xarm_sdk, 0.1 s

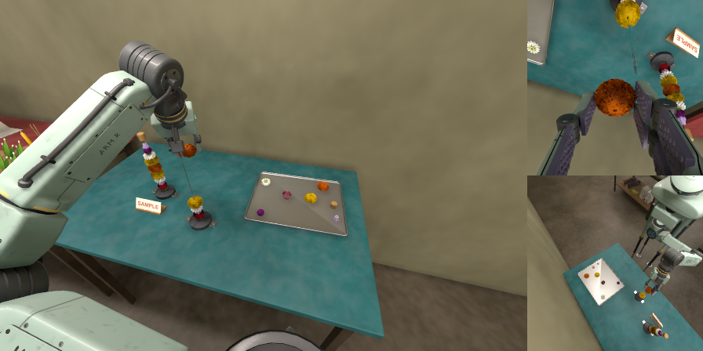R 681 281 314, 46 19 -86, -39 92 -1, 42. Base. Head 8 39. Camera 240 11 599, 77 10 -63, 13 -99 0
arm.set_servo_cartesian([680.8, 281.2, 313.7, -179.6, 30.2, -156.7])
arm.set_gripper_position(294)
base.move(0.0, 0.0, 0.0)
head.move(7.6, 39.2)

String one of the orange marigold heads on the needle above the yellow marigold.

arm.set_servo_cartesian([668.3, 299.3, 312.4, -180.0, 30.0, -156.2])
arm.set_gripper_position(291)
base.move(-0.1, 0.0, 0.0)
head.move(7.7, 39.2)
